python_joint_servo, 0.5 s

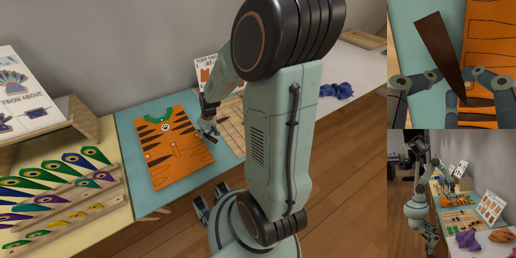R joints 10 17 125 4 28 -75, 359 -69 75, 0 0 -100, 48 88 0, 30, tips 0 -21 146, 21 12 146, -21 12 146. Torso joints 216. Base. Head -28 55. Camera 39 176 692, 50 -27 -82, -47 -88 0
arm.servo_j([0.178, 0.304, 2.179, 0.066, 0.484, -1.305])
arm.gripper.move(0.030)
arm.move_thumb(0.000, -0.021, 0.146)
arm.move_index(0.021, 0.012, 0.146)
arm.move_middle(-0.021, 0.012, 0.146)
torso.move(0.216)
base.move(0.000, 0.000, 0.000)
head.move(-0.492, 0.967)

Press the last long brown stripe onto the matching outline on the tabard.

arm.servo_j([-0.006, 0.288, 2.218, -0.007, 0.453, -1.740])
arm.gripper.move(0.015)
arm.move_thumb(0.000, -0.020, 0.146)
arm.move_index(0.017, 0.009, 0.145)
arm.move_middle(-0.019, 0.011, 0.145)
